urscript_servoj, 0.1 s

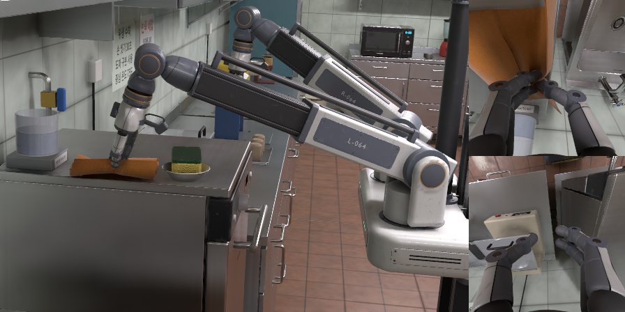R joints 12 122 119 1 -115 -97, 530 -265 1253, 12 -1 -99, 8 100 0, 28, tips 0 -23 146, 12 22 147, -12 22 147. L joints 15 110 230 7 -93 -103, 718 322 1205, 32 -4 -95, -1 100 -5, 0, tips 0 -8 141, 12 -15 144, -12 -17 145. Torso joints 704. Camera 293 1806 1632, 11 -96 -25, -99 -12 4
servoj([0.2061, 2.1232, 0.119, 0.0210, -2.0024, -1.6852]) # right
rq_move(199) # right
set_thumb([0.000, -0.023, 0.146]) # right
set_index([0.012, 0.022, 0.147]) # right
set_middle([-0.012, 0.022, 0.147]) # right
servoj([0.2683, 1.9215, 0.230, 0.1243, -1.6174, -1.7993]) # left
rq_move(255) # left
set_thumb([0.000, -0.008, 0.141]) # left
set_index([0.012, -0.015, 0.144]) # left
set_middle([-0.012, -0.017, 0.145]) # left
set_torso([0.704])

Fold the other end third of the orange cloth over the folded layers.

set_thumb([0.000, -0.024, 0.146]) # right
set_index([0.012, 0.021, 0.147]) # right
servoj([0.1926, 1.9284, 0.221, -0.0553, -1.5851, -1.7863]) # left
set_thumb([0.000, -0.023, 0.130]) # left
set_index([0.012, -0.005, 0.140]) # left
set_middle([-0.012, 0.001, 0.138]) # left
